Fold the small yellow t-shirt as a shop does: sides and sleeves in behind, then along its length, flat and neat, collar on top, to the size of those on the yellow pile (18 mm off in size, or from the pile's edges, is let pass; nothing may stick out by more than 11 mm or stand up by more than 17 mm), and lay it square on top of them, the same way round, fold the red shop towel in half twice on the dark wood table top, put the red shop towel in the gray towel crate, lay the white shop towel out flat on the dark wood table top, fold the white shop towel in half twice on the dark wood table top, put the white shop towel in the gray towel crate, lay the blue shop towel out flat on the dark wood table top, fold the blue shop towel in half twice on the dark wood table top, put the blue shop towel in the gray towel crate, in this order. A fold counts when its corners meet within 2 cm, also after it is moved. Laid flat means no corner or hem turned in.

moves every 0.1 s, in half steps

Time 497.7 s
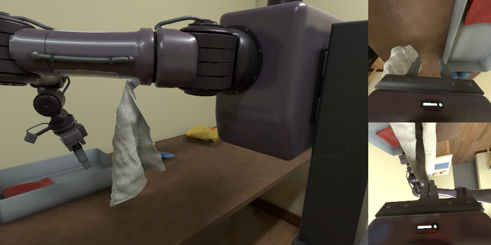C514 R465516419428553454554500416002e566491502 L424581424528593523437500578046e436499341

R541448542497498504500 L512492500508500489500
R546448548497496504500 L516490501508500489500
R547452550499496504500 L518490499508498491500
R532470533 L514492501
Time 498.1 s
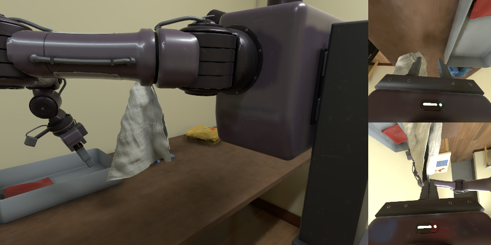C514 R474506429428550453555500416002e581490505 L427579424535589529436500577043e436500338

L506496499502500498500
hold
hold
hold
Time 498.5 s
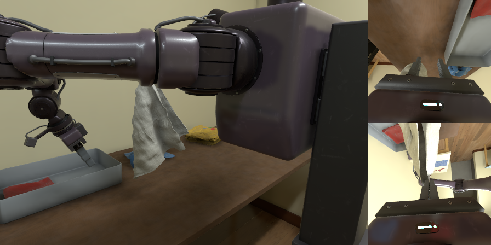C514 R474505430428550452555500417002e582490505 L427579424535589529436500577043e437500338

hold
R508498500 L506498501
L506498501
hold
